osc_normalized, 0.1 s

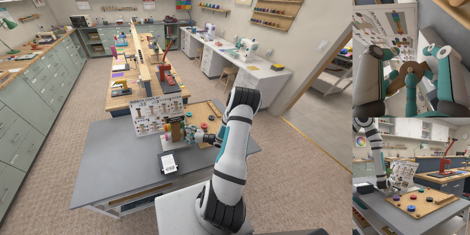R 557 -69 89, 70 65 -29, -72 65 -26, 61, tips 0 -53 147, 50 -17 147, 24 33 146, 13 -17 94, -39 -12 147. Base. Camera 20 162 844, 67 -20 -71, -28 -96 0

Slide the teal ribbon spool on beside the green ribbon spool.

[-0.032, -0.042, 0.016, 0.000, 0.000, 0.000, 0.23, 0.000, 0.000, 0.000, 0.000, 0.000, 0.000, 0.000, 0.000, 0.000, 0.000, 0.000, 0.000, 0.000, 0.000, 0.000, 0.000, 0.000, 0.000]
